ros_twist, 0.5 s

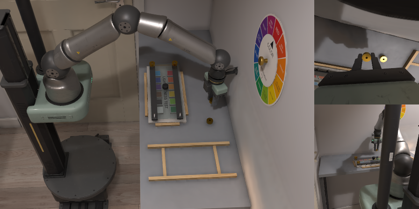R 671 -105 58, 0 0 -100, 31 -95 0, 26. Base. Camera 406 -1027 1103, 3 66 -75, 100 -4 0

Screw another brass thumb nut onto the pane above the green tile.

twist: {linear: {x: -0.077, y: -0.031, z: 0.070}, angular: {x: 0.00, y: -0.01, z: 1.89}}
gripper: {position: 0.014}
cmd_vel: {linear: {x: 0.000, y: 0.000}, angular: {z: 0.000}}
